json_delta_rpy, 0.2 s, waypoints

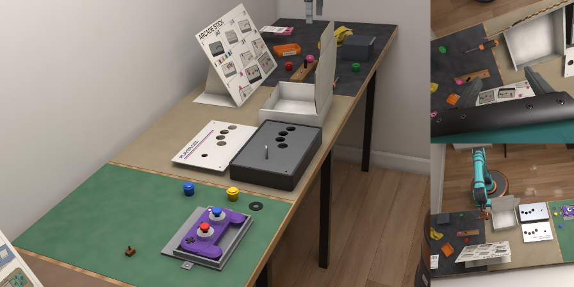R 703 218 1159, 0 0 -100, -23 97 0, 85. Base. Camera -267 1690 1680, 62 -61 -49, -73 -68 -8

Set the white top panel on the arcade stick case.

{"arm": {"position": {"x": 0.5, "y": 9.7, "z": 1.5}, "rotation": {"roll": 0.2, "pitch": 0.0, "yaw": 1.5}}}
